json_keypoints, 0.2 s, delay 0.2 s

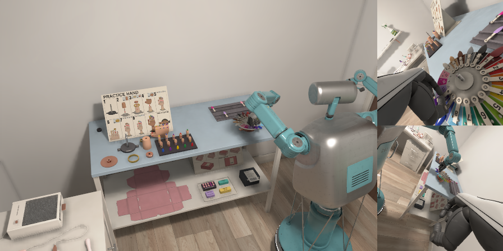R 398 -357 165, 0 0 -100, 55 84 0, 8, tips 18 31 106, 18 64 108, 7 43 74. L 545 155 63, -3 0 -100, -9 -100 0, 0, tips 17 -35 106, 19 -54 108, 7 -43 69. Base. Camera -726 1212 1221, 74 -35 -58, -44 -90 -2
{"right": {"points": [398.3, -357.0, 285.5, 390.9, -368.7, 165.5, 406.0, -345.6, 165.5], "thumb": [17.6, 30.8, 106.5], "index": [17.9, 63.6, 107.6], "middle": [6.6, 43.3, 73.8]}, "left": {"points": [548.9, 154.2, 182.5, 544.3, 144.7, 62.5, 546.2, 164.6, 62.5], "thumb": [17.3, -34.8, 106.1], "index": [18.8, -53.7, 108.1], "middle": [6.7, -43.3, 69.0]}, "base": [0.0, 0.0, 0.000]}

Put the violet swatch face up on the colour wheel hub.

{"right": {"points": [398.4, -356.9, 285.6, 391.1, -368.5, 165.6, 406.2, -345.5, 165.6], "thumb": [17.7, 31.0, 106.5], "index": [17.9, 63.5, 107.6], "middle": [6.6, 43.4, 74.0]}, "left": {"points": [548.3, 155.9, 175.1, 543.8, 146.4, 55.1, 545.6, 166.3, 55.1], "thumb": [17.3, -36.5, 105.2], "index": [18.8, -52.1, 107.0], "middle": [6.6, -43.3, 68.8]}}
